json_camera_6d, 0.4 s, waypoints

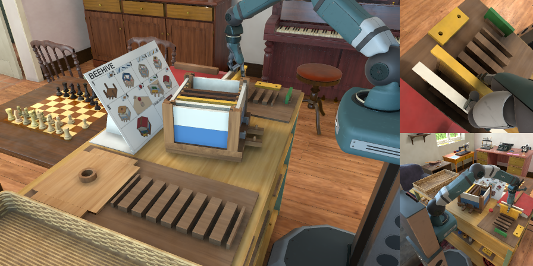R 117 -287 1387, -53 53 66, 71 71 1, 0, tips 25 79 94, 26 140 102, 5 40 64. Base. Camera 611, 0 -85 -53
{"arm": {"position": [0.117, -0.287, 1.387], "rotation": [0.460, -0.468, 0.755, 0.709, 0.705, 0.005], "gripper": 0.000, "thumb": [0.025, 0.079, 0.094], "index": [0.026, 0.140, 0.102], "middle": [0.005, 0.040, 0.064]}, "base": [0.000, 0.000, 0.000]}

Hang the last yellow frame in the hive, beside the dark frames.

{"arm": {"position": [0.119, -0.274, 1.394], "rotation": [0.460, -0.468, 0.755, 0.708, 0.706, 0.005], "gripper": 0.000, "thumb": [0.024, 0.079, 0.094], "index": [0.025, 0.140, 0.101], "middle": [0.005, 0.040, 0.063]}, "base": [0.000, 0.000, 0.000]}
